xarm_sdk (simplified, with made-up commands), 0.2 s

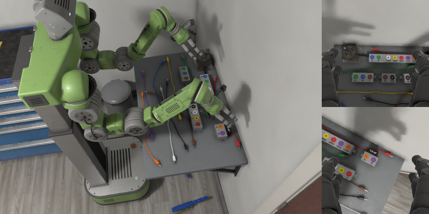R 619 -206 247, 47 12 -87, 46 -88 13, 126, tips 18 -74 147, 18 74 147, -18 74 147, -18 -74 147. L 585 165 304, 64 0 -77, 0 -100 0, 126, tips 18 74 147, 18 -74 147, -18 -74 147, -18 74 147. Base. Camera 329 -817 1246, 3 56 -82, 99 -14 -6
right.set_servo_cartesian([618.5, -205.5, 247.2, 171.8, -28.0, 31.6])
right.set_gripper_position(850)
right.move_thumb(18.4, -73.9, 146.6)
right.move_index(18.4, 73.7, 146.7)
right.move_middle(-18.4, 73.7, 146.7)
right.move_ring(-18.4, -73.7, 146.7)
left.set_servo_cartesian([584.6, 164.9, 303.7, -179.8, -40.0, -0.2])
left.set_gripper_position(850)
left.move_thumb(18.4, 74.0, 146.6)
left.move_index(18.4, -74.1, 146.5)
left.move_middle(-18.4, -74.1, 146.5)
left.move_ring(-18.4, 74.1, 146.5)
base.move(0.0, 0.0, 0.0)

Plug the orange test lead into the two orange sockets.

right.set_servo_cartesian([628.4, -212.6, 227.4, 171.2, -24.0, 40.0])
right.move_thumb(18.4, -73.8, 146.7)
right.move_index(18.4, 73.6, 146.7)
right.move_middle(-18.4, 73.6, 146.7)
right.move_ring(-18.4, -73.6, 146.7)
left.set_servo_cartesian([585.3, 164.9, 303.3, -179.7, -40.0, -0.3])
base.move(0.1, 0.1, 0.0)
